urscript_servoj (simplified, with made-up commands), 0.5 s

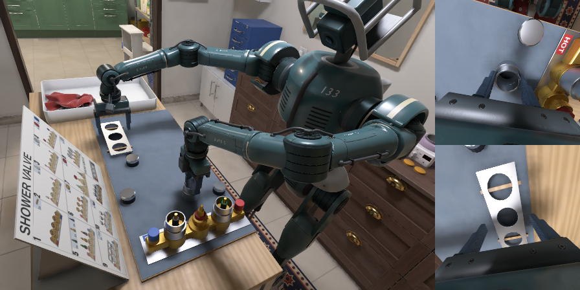R joints 85 51 -97 55 -86 79 -83, 557 -455 65, 1 1 -100, 100 -6 1, 92. L joints 94 -2 -110 80 98 -71 77, 426 -76 59, -1 0 -100, 6 100 0, 49. Torso joints 423. Base. Camera 738 408 649, -50 -63 -59, -83 54 13
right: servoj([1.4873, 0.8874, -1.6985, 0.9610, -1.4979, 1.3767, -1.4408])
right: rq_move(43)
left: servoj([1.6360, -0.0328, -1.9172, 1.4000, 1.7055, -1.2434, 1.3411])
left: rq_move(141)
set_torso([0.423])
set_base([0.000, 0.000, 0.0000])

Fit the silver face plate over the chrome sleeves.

left: servoj([1.7227, -0.0111, -1.8792, 1.4349, 1.7752, -1.2913, 1.3358])
left: rq_move(161)
set_base([0.000, 0.000, -0.0001])
